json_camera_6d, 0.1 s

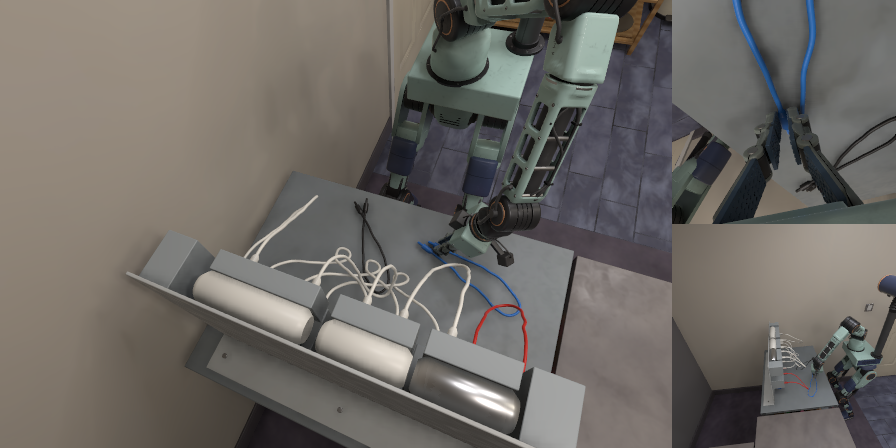R 264 53 983, -19 26 95, -56 77 -32, 11. Base. Camera 948, -14 -47 -87
{"arm": {"position": [0.264, 0.053, 0.983], "rotation": [0.809, 0.588, 0.001, -0.556, 0.767, -0.320], "gripper": 0.011}, "base": [0.000, 0.000, 0.000]}

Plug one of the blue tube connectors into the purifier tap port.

{"arm": {"position": [0.268, 0.045, 0.971], "rotation": [0.809, 0.588, 0.001, -0.556, 0.766, -0.321], "gripper": 0.000}, "base": [0.000, 0.000, 0.000]}
